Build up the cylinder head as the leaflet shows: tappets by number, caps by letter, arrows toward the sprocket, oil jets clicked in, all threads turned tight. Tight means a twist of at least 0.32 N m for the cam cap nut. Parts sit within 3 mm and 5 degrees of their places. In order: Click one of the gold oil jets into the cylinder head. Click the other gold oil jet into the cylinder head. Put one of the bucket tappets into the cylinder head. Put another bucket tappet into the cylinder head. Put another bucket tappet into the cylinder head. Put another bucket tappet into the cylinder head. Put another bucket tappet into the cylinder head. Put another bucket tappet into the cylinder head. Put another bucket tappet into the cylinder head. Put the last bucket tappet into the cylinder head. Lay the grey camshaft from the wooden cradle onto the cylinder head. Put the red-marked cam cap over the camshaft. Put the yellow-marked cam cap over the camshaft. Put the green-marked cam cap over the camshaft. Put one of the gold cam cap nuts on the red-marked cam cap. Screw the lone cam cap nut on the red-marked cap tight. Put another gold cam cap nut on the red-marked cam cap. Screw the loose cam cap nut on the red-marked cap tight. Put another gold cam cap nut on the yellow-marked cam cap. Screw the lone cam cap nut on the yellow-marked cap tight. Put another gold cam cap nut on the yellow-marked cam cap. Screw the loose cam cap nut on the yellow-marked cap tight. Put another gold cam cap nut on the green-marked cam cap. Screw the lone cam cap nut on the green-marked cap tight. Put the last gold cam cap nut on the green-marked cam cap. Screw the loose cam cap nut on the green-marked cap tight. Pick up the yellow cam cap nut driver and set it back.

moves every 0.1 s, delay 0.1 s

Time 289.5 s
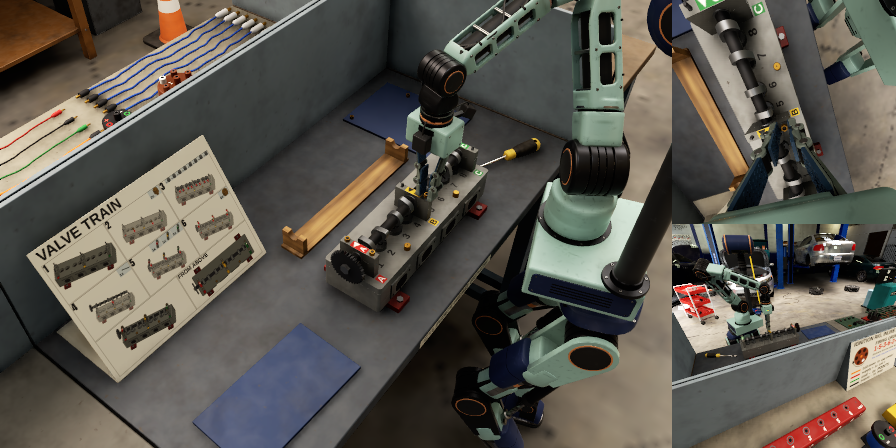C546 R545741509500600500587500451016e616648557

R499501500500445500500
R500501500500445500500
R500500500500446500500
R500500500500446500500
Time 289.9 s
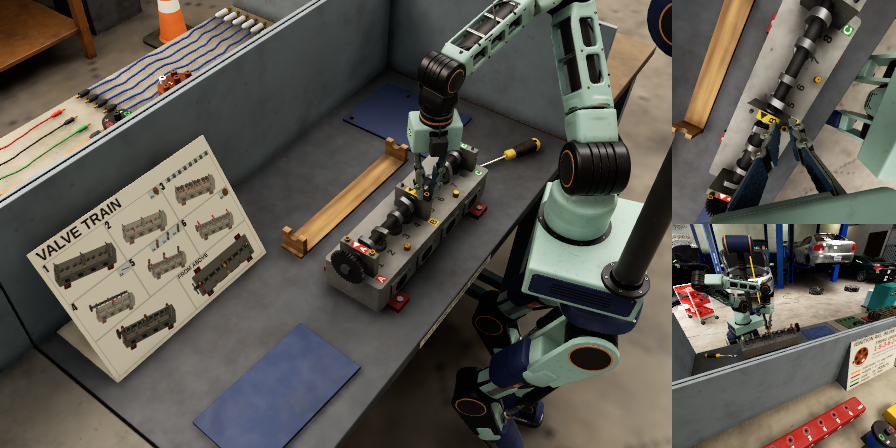C546 R545741509500600500595500533016e609662569

R500500500500446500500
R500500500500449501500
R500500500500469500500
R500500500500489500500
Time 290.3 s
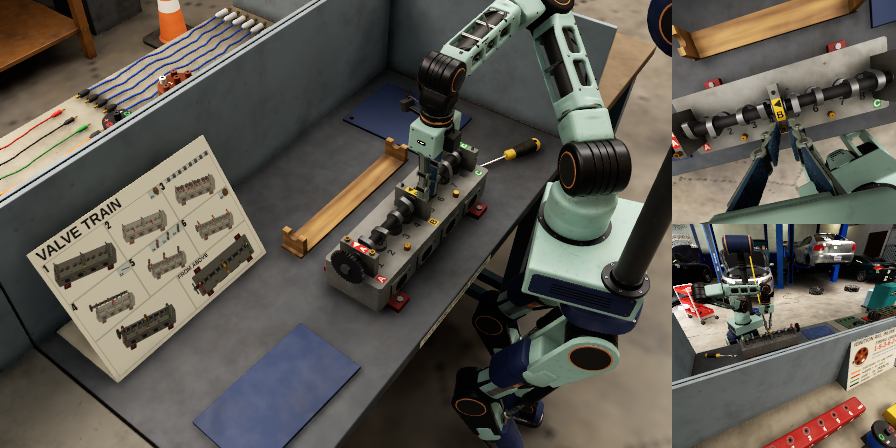C546 R545741509500600500553500585016e603673576

R500500500
R501500500500500500484
R500501500
hold
